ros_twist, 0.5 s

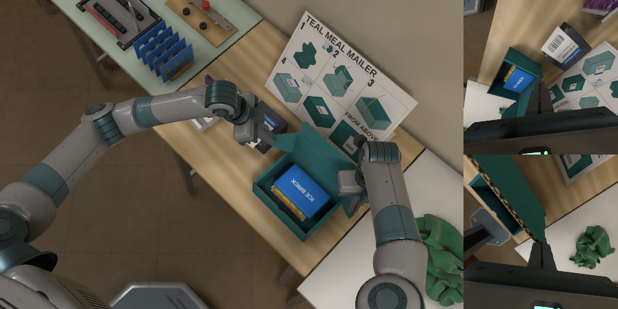R 721 -180 201, -9 -10 -99, 73 -68 0, 2. L 716 109 187, 35 -36 -87, 73 69 0, 2. Base. Camera 291 -187 1333, 25 27 -93, 71 -70 -1

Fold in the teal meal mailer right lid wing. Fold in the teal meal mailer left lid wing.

right_twist: {linear: {x: -0.025, y: 0.035, z: -0.001}, angular: {x: -0.01, y: -0.02, z: -0.72}}
right_gripper: {position: 0.000}
left_twist: {linear: {x: -0.029, y: -0.042, z: -0.002}, angular: {x: -0.01, y: -0.02, z: 0.72}}
left_gripper: {position: 0.000}
cmd_vel: {linear: {x: 0.000, y: 0.000}, angular: {z: 0.000}}
